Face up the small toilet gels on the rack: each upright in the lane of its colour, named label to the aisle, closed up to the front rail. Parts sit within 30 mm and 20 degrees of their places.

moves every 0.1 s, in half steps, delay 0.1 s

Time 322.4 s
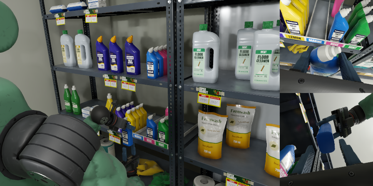C517 R477656523500400500437500422055e512675407 L480630527554559560574500433055e361681468

hold
hold
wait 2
R497498499
R496498500 L497494499
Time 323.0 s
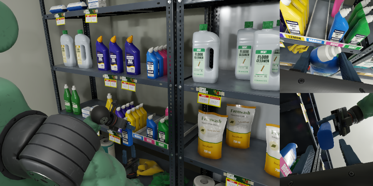C517 R477658522500400500437500422055e511675407 L480629527554559560574500433055e361681468

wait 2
R499496498
hold
L501496506
L505494520
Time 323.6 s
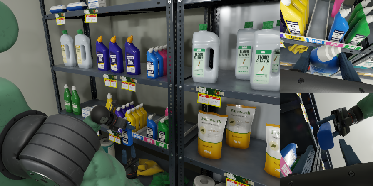C517 R476658523500400500437500422055e511675407 L480629527554559560574500433055e361681468

L515492537
L522490556499498498500
L530492572
L534490581
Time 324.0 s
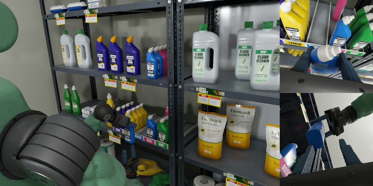C517 R476658523500400500437500422055e511675407 L482629533554559560574500433055e364679472

L541492589
L545496589500500500500
L551502591
L556506588
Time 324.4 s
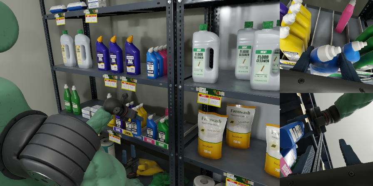C517 R476658523500400500437500422055e511675407 L492628554554559560575500434055e371672480

L559512585
L560516579e546456537
L556518570
L549518561
